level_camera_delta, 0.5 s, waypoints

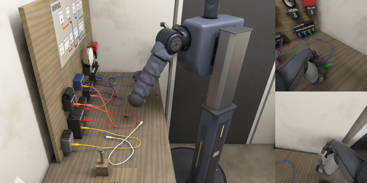R 165 566 1566, -54 84 -6, 17 18 97, 11, tips 17 28 107, 17 66 108, 6 43 74, -10 41 66, -21 39 59. L 33 734 1401, 16 86 49, 95 0 -31, 11, tips 17 -29 106, 17 -65 108, 6 -44 74, -10 -40 67, -22 -39 60. Base. Camera 781, 1 51 86, 100 -1 0

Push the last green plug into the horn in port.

R500500500500500500501t500500500i500499500m500500500r500500500l500500500 L500504511500500500500t500501500i500499500m500500500r500500500l500500500
